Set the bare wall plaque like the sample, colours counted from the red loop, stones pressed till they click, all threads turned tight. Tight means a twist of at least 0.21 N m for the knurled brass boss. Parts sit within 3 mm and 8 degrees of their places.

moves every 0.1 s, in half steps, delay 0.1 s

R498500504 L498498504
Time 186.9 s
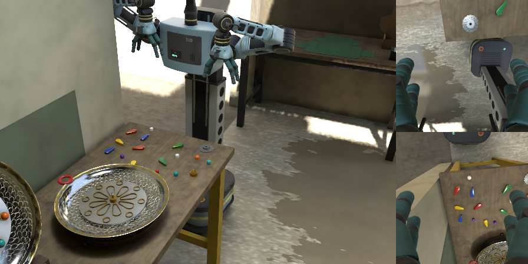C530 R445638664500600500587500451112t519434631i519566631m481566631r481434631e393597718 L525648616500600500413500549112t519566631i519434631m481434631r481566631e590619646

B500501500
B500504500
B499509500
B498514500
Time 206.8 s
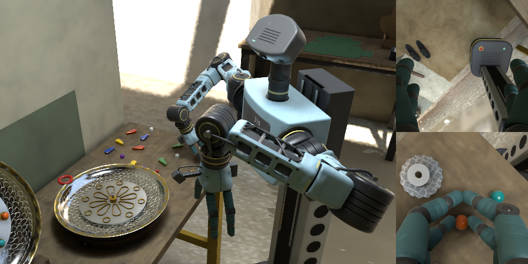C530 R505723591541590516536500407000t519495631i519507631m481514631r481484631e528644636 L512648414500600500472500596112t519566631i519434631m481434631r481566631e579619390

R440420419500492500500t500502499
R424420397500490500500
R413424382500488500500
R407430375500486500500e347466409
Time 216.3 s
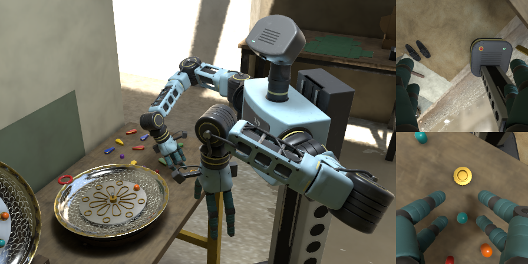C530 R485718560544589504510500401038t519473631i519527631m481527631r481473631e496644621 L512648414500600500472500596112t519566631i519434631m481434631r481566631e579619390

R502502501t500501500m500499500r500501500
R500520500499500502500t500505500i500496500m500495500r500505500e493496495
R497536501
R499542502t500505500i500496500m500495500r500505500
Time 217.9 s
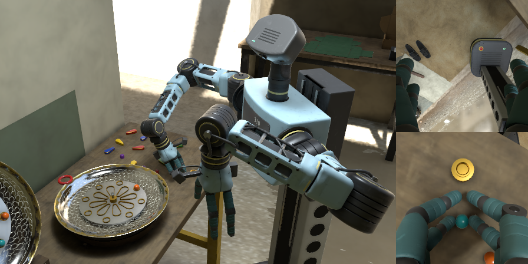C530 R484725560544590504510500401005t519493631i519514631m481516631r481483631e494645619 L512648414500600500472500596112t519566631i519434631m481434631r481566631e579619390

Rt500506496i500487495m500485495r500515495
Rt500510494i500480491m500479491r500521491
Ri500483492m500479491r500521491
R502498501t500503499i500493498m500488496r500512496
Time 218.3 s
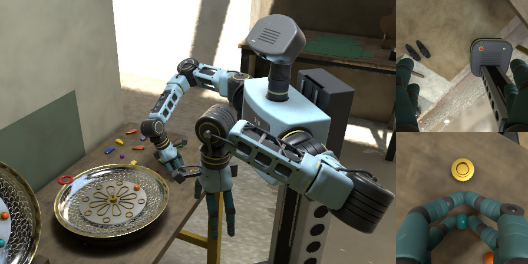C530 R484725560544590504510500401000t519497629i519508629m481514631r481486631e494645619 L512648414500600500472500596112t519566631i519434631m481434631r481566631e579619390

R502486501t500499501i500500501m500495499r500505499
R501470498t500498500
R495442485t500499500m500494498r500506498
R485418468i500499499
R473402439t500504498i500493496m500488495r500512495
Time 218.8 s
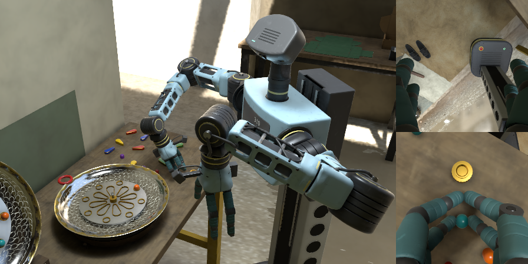C530 R484722559544590504510500401000t519495630i519509630m481515632r481485631e495644619 L512648414500600500472500596112t519566631i519434631m481434631r481566631e579619390

R462396413t500509496i500486493m500481492r500519492
R454402390t500510495i500485492m500479490r500521490
R449412377500500500500t500505498i500493497m500487495r500513495e424468397
R445428367t500499501i500501500m500495498r500505498e425472383
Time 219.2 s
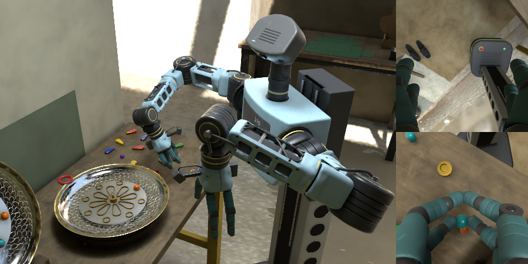C530 R479706548543590504510500401000t519496629i519507629m481514631r481486631e488640613 L512648414500600500472500596112t519566631i519434631m481434631r481566631e579619390

R443444360i500502500e432472370
R441462354t500499500i500501500m500494498
R440482352t500501499i500497499m500492497r500508497
R441510359t500506497i500490496m500484494r500516494
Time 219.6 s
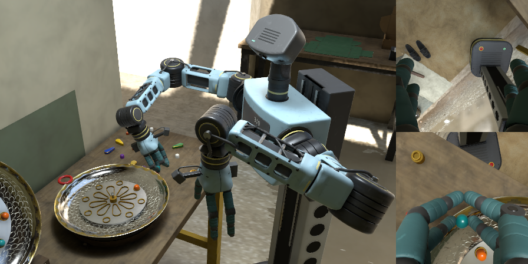C530 R469697527544590505510500401000t519495630i519510629m481515631r481485631e477636593 L512648414500600500472500596112t519566631i519434631m481434631r481566631e579619390

R448538370t500510496i500485493m500479491r500521491
R461556401t500507497i500489495m500482493r500518493
R475560435t500499500i500499499m500492497r500507497
R486548466t500498500i500501500m500495498r500505498
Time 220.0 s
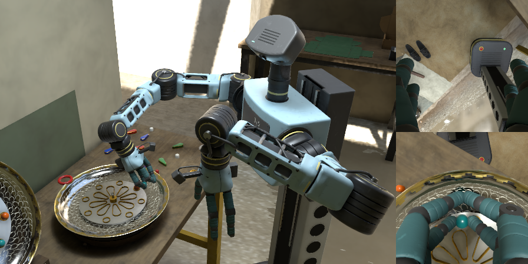C530 R461700506544589505510501401000t519497629i519508629m481514631r481486631e472639570 L512648414500600500472500596112t519566631i519434631m481434631r481566631e579619390

R495532487i500502500m500494498
Ri500501500
Rt500504499i500494498m500488496r500512496
Rt500509496i500487494m500481492r500519492
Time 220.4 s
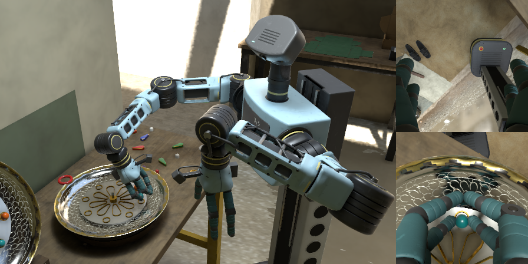C530 R459706502544590505510500401000t519494629i519510629m481515631r481485631e472643565 L512648414500600500472500596112t519566631i519434631m481434631r481566631e579619390

Rt500510495i500485493m500479490r500521490
R501500503t500503499i500494498m500487495r500513495
Rt500498501i500502501m500495498r500506498
R501500503
R501504503r500506498
R500510504t500501499i500498499m500491497r500508497
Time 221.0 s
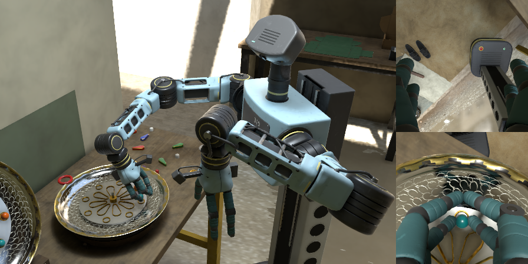C530 R459707502543590504510500401000t519495630i519509630m481515631r481485631e472643565 L512648414500600500472500596112t519566631i519434631m481434631r481566631e579619390

R500514504t500506497i500490496m500484494r500515494
R500516504t500510495i500485492m500479490r500521490
R501514503t500507497i500489495m500482492r500518493
R501510503t500500501i500500499m500493497r500508497e500500494
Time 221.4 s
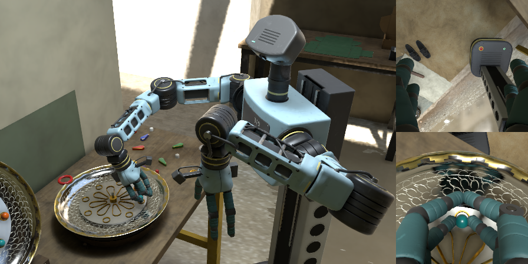C530 R458708502543590504510500401000t519496629i519508629m481514631r481486631e472644565 L512648414500600500472500596112t519566631i519434631m481434631r481566631e579619390

R502506501t500498501i500502501m500495498r500506498
R501502503
Rr500506498
Rt500504498i500494497m500488495r500512495
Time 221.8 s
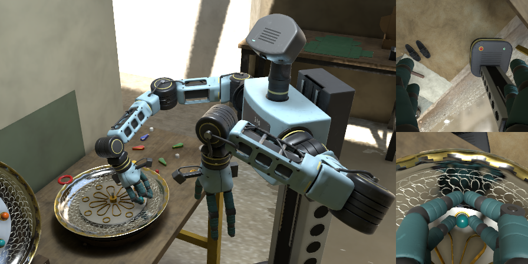C530 R459710502543590504510500401000t519494630i519510629m481515631r481485631e472644564 L512648414500600500472500596112t519566631i519434631m481434631r481566631e579619390

R501500503t500509496i500487494m500481492r500519492
Rt500510495i500485493m500479491r500521491
Rt500506497i500491495m500483493r500516493
R501498503t500501499i500496498m500488495r500512495
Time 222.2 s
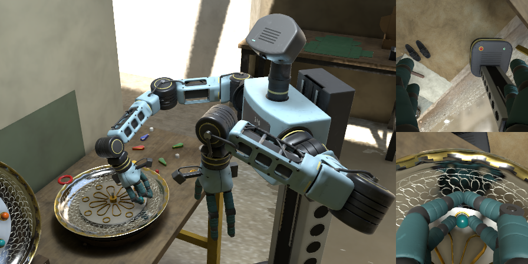C530 R459710502543590504510500401000t519496629i519508629m481514631r481486631e472644564 L512648414500600500472500596112t519566631i519434631m481434631r481566631e579619390

R501496503t500491501i500505501m500497498r500503498
R501494503t500484502i500512502m500504500r500496500
R501490503t500485502i500513502m500505500r500495500
R501480503i500510502m500505500r500495500
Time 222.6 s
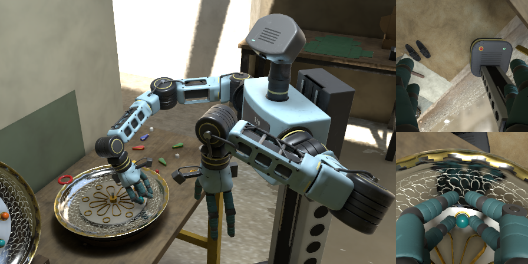C530 R459710502543590504510500401012t519486630i519514630m481516631r481484631e472644565 L512648414500600500472500596112t519566631i519434631m481434631r481566631e579619390

R501470503i500505501m500503500r500497500
R503472503t500499500i500501501m500501500r500499500
R501480503
Rt500501500
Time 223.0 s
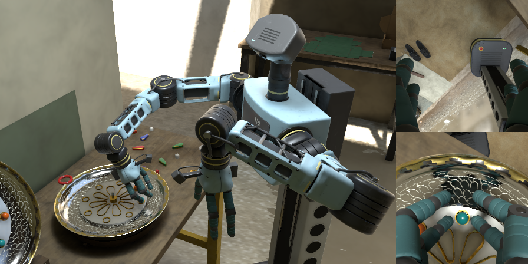C530 R459706502543590504510500401025t519479631i519520631m481520631r481480631e472642565 L512648414500600500472500596112t519566631i519434631m481434631r481566631e580619390

R501496503
Ri500499500
hold
Rt500505500i500494500m500495500r500504500
hold
R504498502t500505500i500494500m500495500r500505500
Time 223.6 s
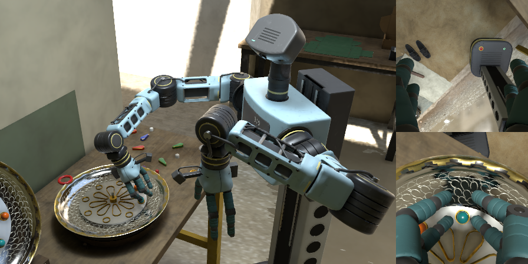C530 R458705502543590504510500401021t519481631i519519631m481519631r481481631e472642565 L512648414500600500472500596112t519566631i519434631m481434631r481566631e580619390

Rt500505500i500494500m500495500r500505500
R504500502t500505500i500494500m500495500r500505500
R501504503t500505500i500494500m500495500r500505500
R501508503t500505500i500494500m500495500r500505500
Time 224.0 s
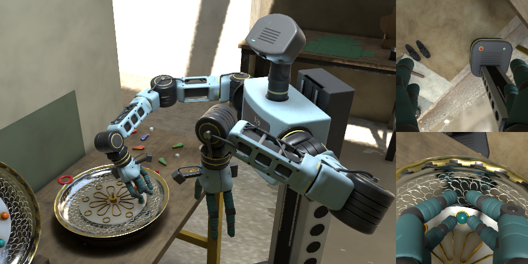C530 R459705502543590504510500401007t519488631i519511631m481513631r481487631e472642565 L512648414500600500472500596112t519566631i519434631m481434631r481566631e580619390

R501510503t500505500i500494500m500495500r500505500
R501512503t500505500m500495500r500505500
R501512503m500495500r500505500
R501514503t500503499i500495498m500497499r500503499
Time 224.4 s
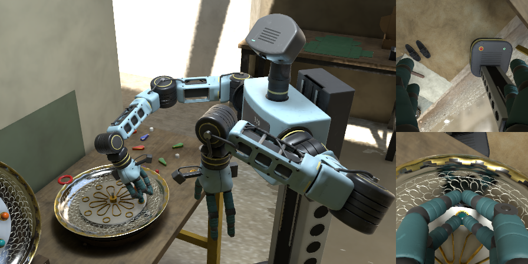C530 R459707502543590504510500401000t519493632i519506632m481508631r481492631e472643565 L512648414500600500472500596112t519566631i519434631m481434631r481566631e580619390

R503516503t500504498i500492497m500494498r500505498
R503518503i500492496m500494497
R501522503
R501524503501500498500
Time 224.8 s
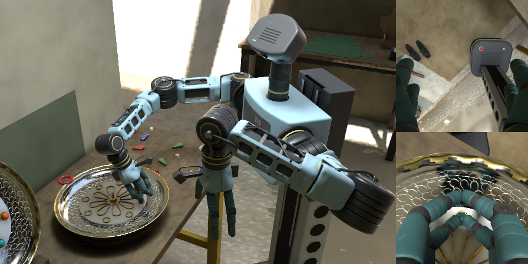C530 R459707502543590504510500401000t519494631i519506632m481508631r481491631e472643565 L512648414500600500472500596112t519566631i519434631m481434631r481566631e579619390

R501528503i500493497r500506498
R501530503t500503498i500494497
R497502501500500500500
R498500504501500498500
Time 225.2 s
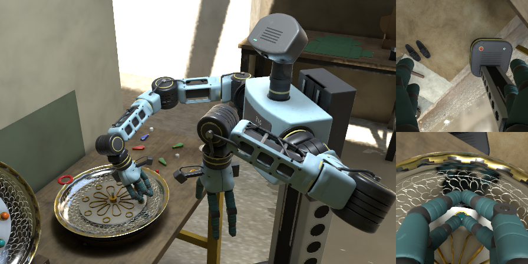C530 R459708502543590504510500401000t519493631i519506632m481507630r481491631e472644564 L513648414500600500472500596112t519566631i519434631m481434631r481566631e579619390

hold
hold
Rt500503499
R501504503i500495498
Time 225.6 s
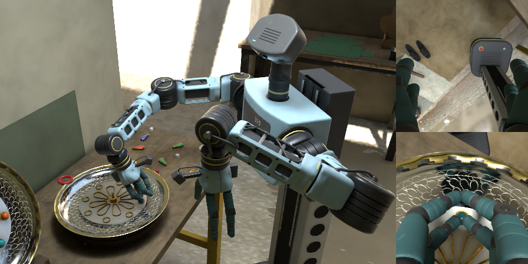C530 R458708502543590505510500401000t519493631i519505631m481508631r481491631e472644565 L512648414500600500472500596112t519566631i519434631m481434631r481566631e579619390

hold
R503494503t500500499i500499498m500497498r500503498
R503480503t500490500i500509500m500507500r500494500
R508458523500506500500t500481500i500520500m500516500r500484500
R517434553500516500500t500480500i500522500m500519500r500481500
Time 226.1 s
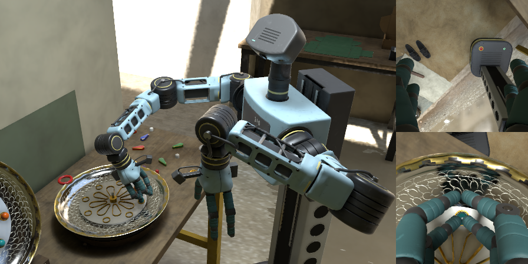C530 R459706502543590505510500401004t519488631i519509631m481510631r481490631e472643565 L512648414500600500472500596112t519566631i519434631m481434631r481566631e579619390

R529432592500528500500t500487500i500516500m500515500r500486500e509464620
R538448628499540497500e527468660
R546474651499548497500t500499500
R548496662499554497500i500501500
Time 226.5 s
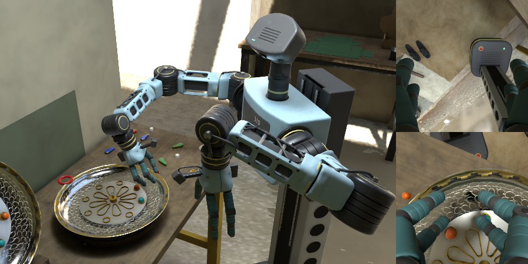C530 R462697515543590498495500400039t519472631i519527631m481526631r481474631e473638581 L512648414500600500472500596112t519566631i519434631m481434631r481566631e580619390

R550514666499558497500
R550526666501560498500t500501500i500499500
R551536664502562496500
R550542661502562496500
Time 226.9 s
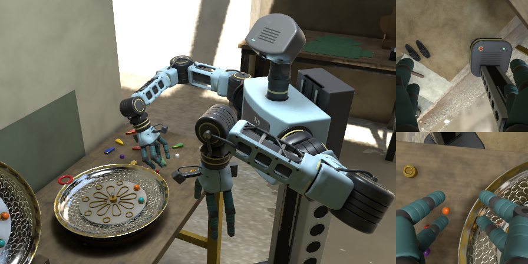C530 R469699541540590484464499407039t519472631i519528631m481527631r481473631e486639610 L512648414500600500472500596112t519566631i519434631m481434631r481566631e580619390

R548548661501560498500
R548552661501558498500
R546558660501556498500
R546560655501552498500e653504548
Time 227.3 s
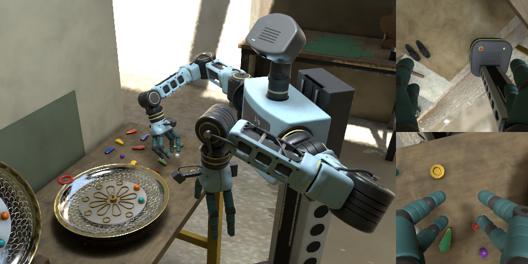C530 R476707565533590471436499423038t519473631i519527631m481527631r481473631e510642630 L512648414500600500472500596112t519566631i519434631m481434631r481566631e579619390

R540558638503544499500e627506529
R533552613503532499500e593504517
R524542577
R515528543
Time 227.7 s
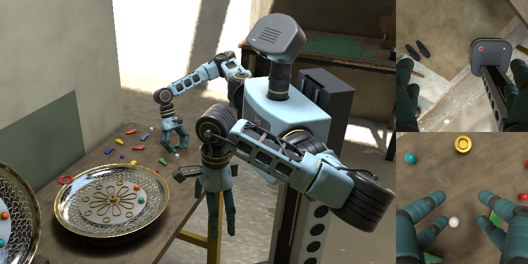C530 R482715586526589464420499440038t519473631i519527631m481527631r481473631e532642636 L512648415500600500472500596112t519566631i519434631m481434631r481566631e579619390

R507516520
hold
hold
hold
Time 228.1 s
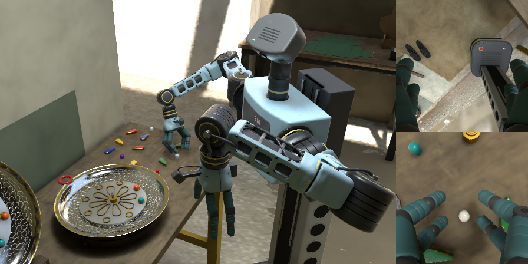C530 R483718590526590464419500441038t519473631i519527631m481527631r481473631e535642637 L512648414500600500472500596112t519566631i519434631m481434631r481566631e579618390

hold
hold
hold
R503500499
R503500497
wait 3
R499518497t500505500i500495500m500495500r500505500
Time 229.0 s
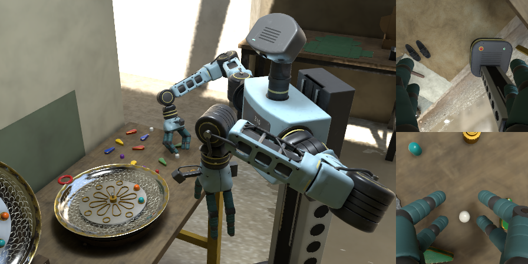C530 R483718589526590464419500441038t519473631i519527631m481527631r481473631e535642637 L512648414500600500472500596112t519566631i519434631m481434631r481566631e579618390

R496536494499502502500
R498542495t500505500i500495500r500505500
R499536497t500505500i500495500m500496500r500505500
Rt500505500i500495500m500496500r500505500
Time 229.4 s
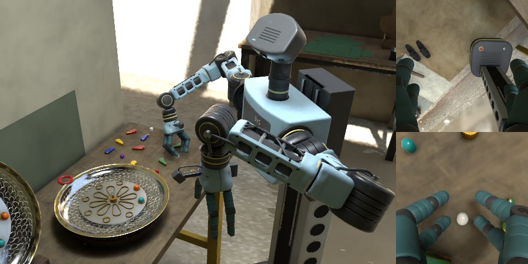C530 R482722589526590464419500442029t519478631i519523631m481523631r481478631e532642637 L512648414500600500472500596112t519566631i519434631m481434631r481566631e579618390

R503510499502500501500t500505500i500495500m500496500r500505500
Rt500505500i500495500m500496500r500505500
Rt500505500i500495500m500496500r500505500
Rt500505500i500495500m500496500r500505500
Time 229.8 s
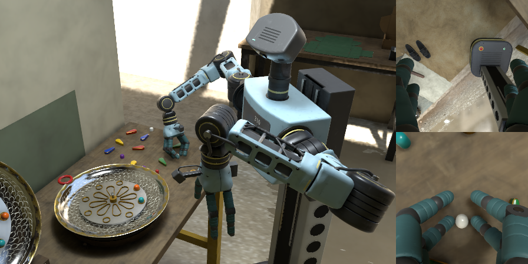C530 R482725589525590464419500442018t519483631i519518631m481519631r481483631e531642636 L512648414500600500472500596112t519566631i519434631m481434631r481566631e579619390

Rt500505500i500495500m500496500r500505500
Rt500505500i500495500m500501500r500499500
Rt500505500i500495500m500501500r500499500
Rt500505500i500495500
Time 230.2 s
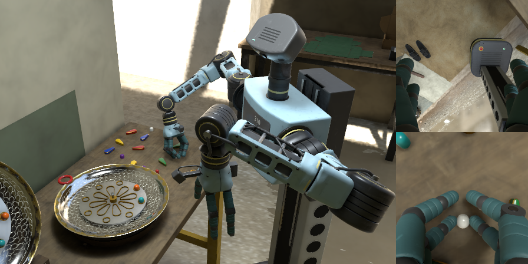C530 R482725589525590464419500442006t519489631i519512631m481517631r481486632e531642636 L512648414500600500472500596112t519566631i519434631m481434631r481566631e579618390

Rt500505500i500495500
Rt500501500i500499500m500498500r500502500
Rt500504498i500493497m500492498r500509497
Rt500502500i500496500m500495500r500506500
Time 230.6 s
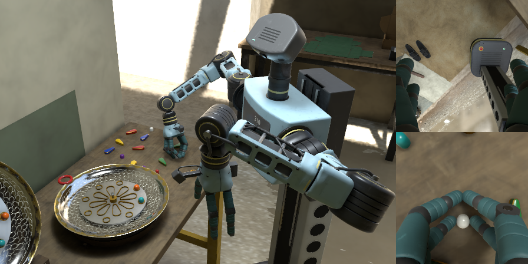C530 R482725589525590464419500442000t519494631i519508632m481518631r481485631e531642636 L512648414500600500472500596112t519566631i519434631m481434631r481566631e579618390

Rt500503499i500495498m500497499r500504499
R502498501t500503499i500494498m500495498r500505498
R502488501
R501472498
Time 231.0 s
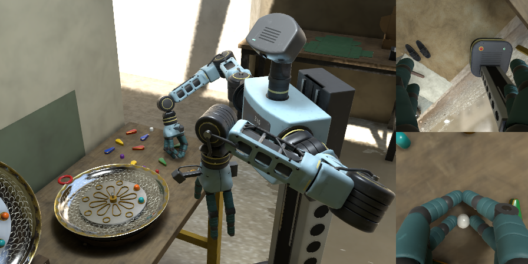C530 R482725589525590464419500442000t519494631i519507632m481517631r481487632e531642636 L512648414500600500472500596112t519566631i519434631m481434631r481566631e579618390

R495446476
R485424448
R475414414
R467412387
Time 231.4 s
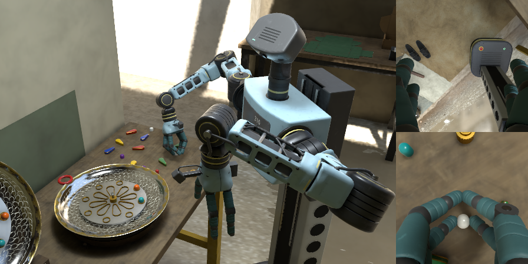C530 R481719586525590464419500442000t519494631i519507632m481517631r481487631e532642637 L512648415500600500472500596112t519566631i519434631m481434631r481566631e579618390

R463422365
R458430355i500495497
R457440348
R456448345i500496497
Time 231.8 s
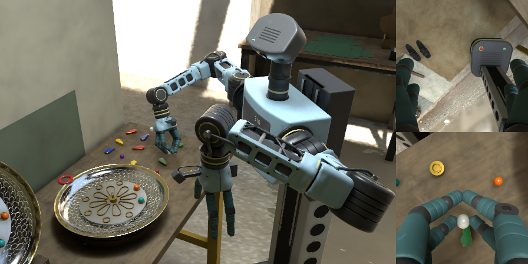C530 R475706567525590465419500442000t519494631i519507631m481517631r481487631e519642634 L512648414500600500472500596112t519566631i519434631m481434631r481566631e579618390

R455456341t500502498i500496498e371484425 Le500502500
R456462339e374480411
R454468338e378478393
R454474338t500502499
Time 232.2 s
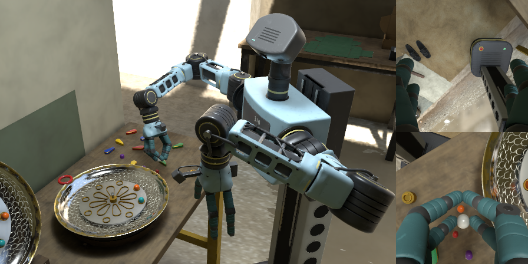C530 R468699542526590465419501442000t519494630i519507631m481517631r481487631e499640623 L512648414500600500472500596112t519566631i519434631m481434631r481566631e579619390

R452482338
R453490336
R453500336e424500354
R452512338e438506347
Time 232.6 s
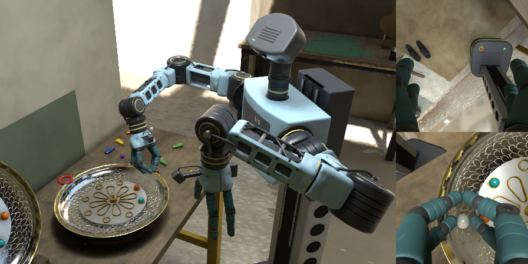C530 R460695517526590465419501441000t519494630i519507631m481517631r481487631e482637603 L512648414500600500472500596112t519566631i519434631m481434631r481566631e579619390

R454528345e453516346
R458544355e469522351
R468552385e484530377
R477554419e494530409
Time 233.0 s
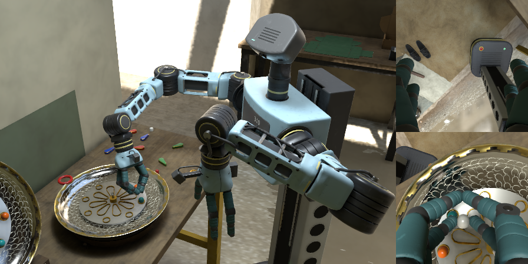C530 R453698492527590465419502441000t519494630i519507631m481517631r481487631e473639579 L512648414500600500472500596112t519566631i519434631m481434631r481566631e579619390

R485544457
R492530482
hold
hold
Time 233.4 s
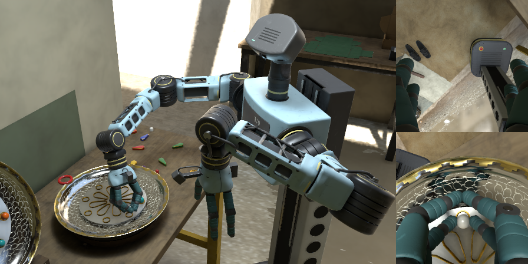C530 R450706482526590465419501442000t519494630i519507631m481517631r481487631e472643568 L512648414500600500472500596112t519566631i519434631m481434631r481566631e580619390

hold
hold
R501500503
hold
Rt500502499
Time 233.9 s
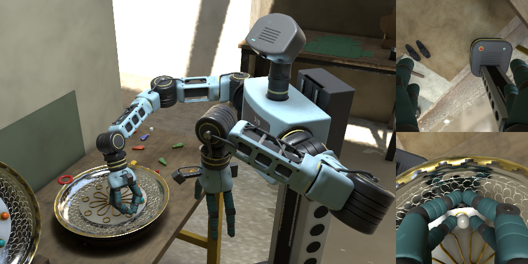C530 R450707481525590464419500442000t519494630i519507631m481517631r481487631e472643567 L512648414500600500472500596112t519566631i519434631m481434631r481566631e580619390

hold
hold
R502498505
hold
Ri500497498
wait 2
R503504503
R505510504
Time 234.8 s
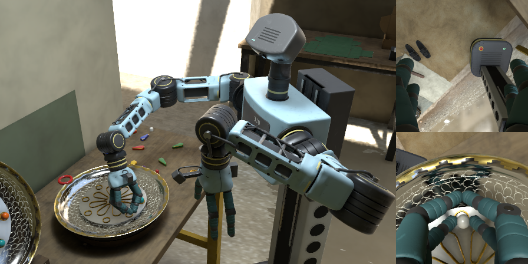C530 R450707482525590464419500442000t519494630i519507630m481517631r481487631e472643568 L512648414500600500472500596112t519566631i519434631m481434631r481566631e580619390

R506514507
R505516504
R503514503
R501510503
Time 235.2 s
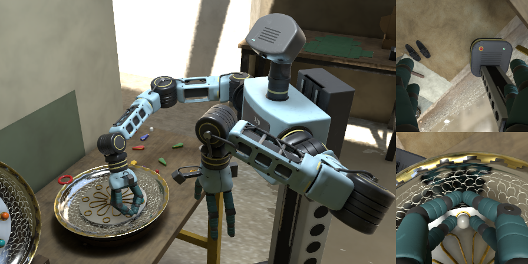C530 R450708482525590464419500442000t519494630i519507630m481517631r481487631e472644568 L512648414500600500472500596112t519566631i519434631m481434631r481566631e580619390

hold
hold
hold
Rt500501500
